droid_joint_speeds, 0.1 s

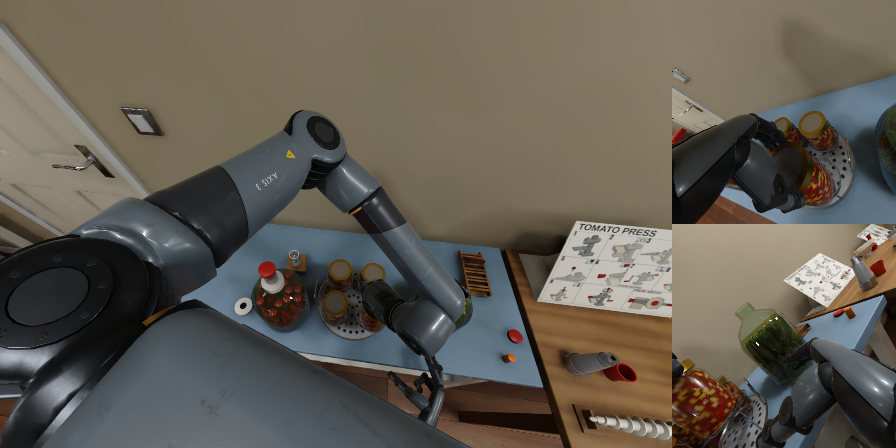R joints 20 36 -121 71 -70 -90 -125, 282 -115 84, 62 75 -22, 77 -64 0, 96, tips 17 -12 122, 29 101 125, 6 106 124, -13 41 66. L joints 85 17 -108 101 -116 92 -16, 351 18 210, 1 0 -100, -59 -81 -1, 65, tips 16 -6 124, 27 -88 125, 6 -88 125, -14 -43 56. Torso joints 847. Base. Head 25 53. Camera 118 31 833, 55 25 -80, 42 -91 0

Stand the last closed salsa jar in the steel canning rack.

[0.00, 0.00, 0.00, 0.00, 0.00, -0.01, 0.01, 0.00, 0.000, 0.000, 0.000, 0.000, 0.000, 0.000, 0.000, 0.000, 0.000, 0.000, 0.000, 0.000, -0.18, 0.02, 0.00, -0.32, 0.14, 0.06, 0.26, 0.48, 0.000, 0.000, 0.000, 0.000, 0.000, 0.000, 0.000, 0.000, 0.000, 0.000, 0.000, 0.000, 0.000, 0.000, 0.000, 0.00, 0.00, 0.00]
